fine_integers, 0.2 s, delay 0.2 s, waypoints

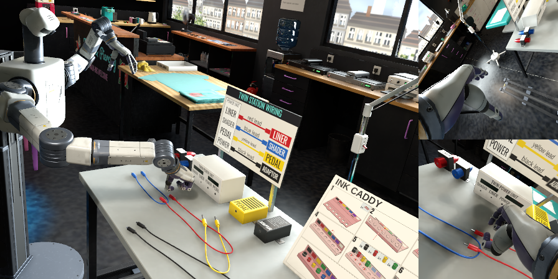R 674 -248 40, -15 17 -97, 74 67 0, 10, tips 17 29 106, 17 65 107, 6 43 74, -10 40 66, -22 39 60. L 300 360 322, 0 0 -100, -100 0 0, 96, tips 15 12 123, 21 -106 124, 4 -106 125, -13 -107 122, -28 -104 102. Base. Camera 805 -1512 726, -2 94 -35, 99 6 11
67390,-24756,3998,-11813,-26763,-1437,1017,1716,2913,10599,1748,6523,10743,642,4337,7432,-991,4009,6607,-2160,3944,5993,30010,35974,32198,22219,-22207,0,9600,1509,1203,12308,2107,-10567,12423,400,-10620,12530,-1251,-10690,12154,-2810,-10440,10220,0,0,0

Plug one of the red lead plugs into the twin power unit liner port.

67018,-23883,150,-11802,-26770,-1462,1034,1720,2892,10609,1719,6531,10745,640,4339,7443,-994,4009,6613,-2139,3945,6002,30074,35995,32194,22227,-22204,6,9600,1509,1203,12308,2107,-10566,12423,400,-10619,12530,-1251,-10691,12154,-2809,-10440,10220,1,2,0
